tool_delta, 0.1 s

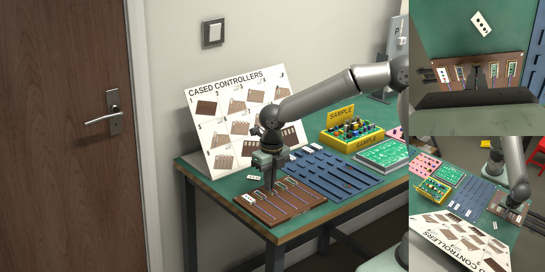R 179 827 1304, 0 100 0, 83 0 56, 4. Camera 857, -1 45 89, 100 2 0

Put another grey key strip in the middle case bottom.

R500500500500500500496
